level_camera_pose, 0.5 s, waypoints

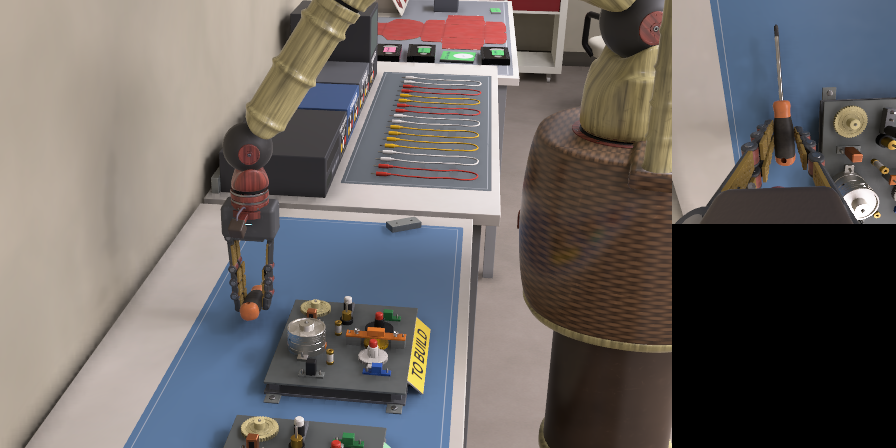R -144 798 1488, 0 100 0, 99 0 -14, 32. Base. Camera 847, 0 41 91, 100 0 0
R464700622500600500599500486032 B500500500

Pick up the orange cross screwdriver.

R466667619499600491599500486020
